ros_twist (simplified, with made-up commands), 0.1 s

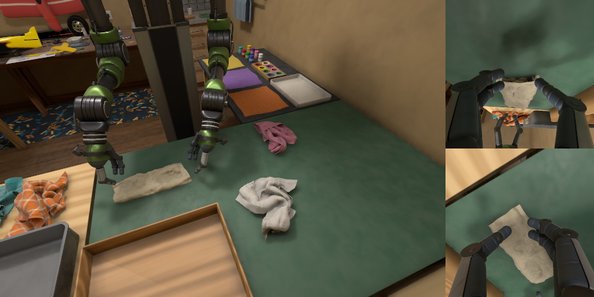R 453 -295 63, 0 0 -100, -94 34 0, 26, tips 0 -22 145, 12 21 147, -12 21 147. L 474 -20 43, 0 -48 -88, 100 0 0, 50, tips 0 34 146, 12 -33 146, -12 -33 146. Base. Camera 985 -63 600, -69 21 -70, 32 95 -4

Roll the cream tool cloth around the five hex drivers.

right_twist: {linear: {x: 0.013, y: 0.021, z: 0.005}, angular: {x: 0.00, y: 0.19, z: -0.04}}
right_gripper: {position: 0.052}
right_thumb: {thumb_x: 0.000, thumb_y: -0.084, thumb_z: 0.000}
right_index: {index_x: 0.000, index_y: 0.083, index_z: 0.000}
right_middle: {middle_x: 0.000, middle_y: 0.083, middle_z: 0.000}
left_twist: {linear: {x: 0.002, y: -0.029, z: 0.014}, angular: {x: 0.24, y: 0.15, z: -0.04}}
left_gripper: {position: 0.069}
left_thumb: {thumb_x: 0.000, thumb_y: 0.030, thumb_z: 0.000}
left_index: {index_x: 0.000, index_y: -0.030, index_z: 0.000}
left_middle: {middle_x: 0.000, middle_y: -0.030, middle_z: 0.000}
cmd_vel: {linear: {x: 0.000, y: 0.000}, angular: {z: 0.00}}
